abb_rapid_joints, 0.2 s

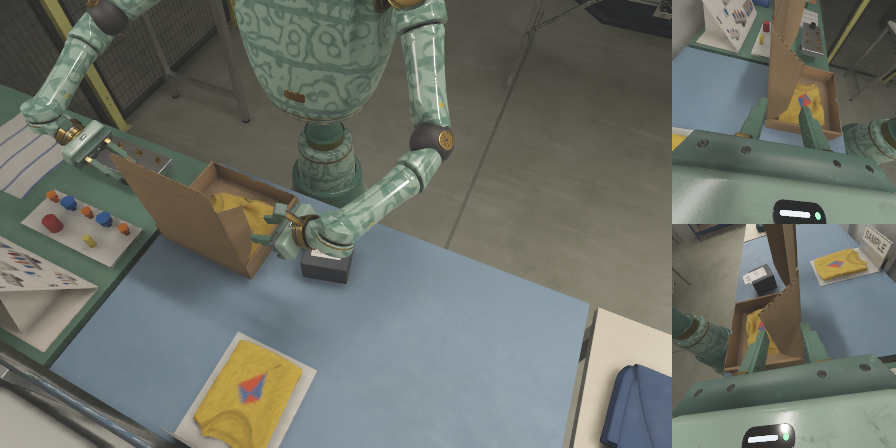R joints 55 49 -67 57 164 -92 -74, 492 -281 258, 0 87 -49, 100 -1 -1, 44. L joints 42 30 -40 71 128 -87 -53, 499 112 258, -2 -87 -50, -100 2 0, 44. Torso joints 516. Base. Camera 900 502 1060, -49 -26 -83, -43 90 -3
T_ROB_R: MoveAbsJ [55.4,49.0,-67.5,56.5,163.8,-92.0,-74.5], vmax, fine, tool0;
T_ROB_R: g_MoveTo 44.3;
T_ROB_L: MoveAbsJ [41.6,29.6,-40.3,70.9,128.4,-86.8,-53.0], vmax, fine, tool0;
T_ROB_L: g_MoveTo 44.2;
Set_torso [515.9];
Set_base [0.0,0.0,0.0];

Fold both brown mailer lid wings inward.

T_ROB_R: MoveAbsJ [53.6,47.6,-63.1,55.1,161.4,-94.0,-72.9], vmax, fine, tool0;
T_ROB_L: MoveAbsJ [42.7,27.8,-41.0,69.0,127.2,-86.5,-53.0], vmax, fine, tool0;
Set_base [0.0,-0.2,0.0];
